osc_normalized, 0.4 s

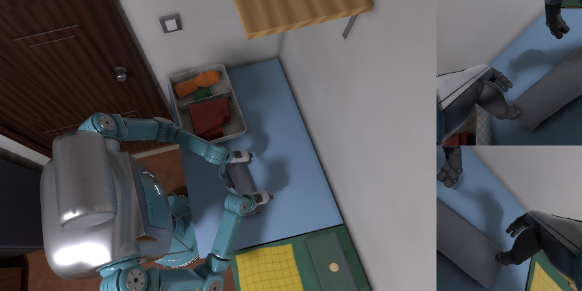R 509 -95 890, -2 0 -100, 100 0 -2, 54, tips 15 12 125, 21 81 126, 4 81 125. L 495 86 890, -3 0 -100, -100 0 3, 54, tips 15 -12 124, 21 -81 126, 4 -81 125. Base. Camera 363 -256 2044, 5 37 -93, 95 -32 -7

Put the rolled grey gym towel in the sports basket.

[0.071, 0.000, -0.017, 0.000, 0.291, 0.001, -0.12, 0.000, 0.000, 0.000, 0.000, 0.000, 0.000, 0.000, 0.000, 0.000, 0.063, -0.004, -0.017, 0.000, 0.291, -0.001, -0.12, 0.000, 0.000, 0.000, 0.000, 0.000, 0.000, 0.000, 0.000, 0.000, 0.000, 0.000, 0.000]
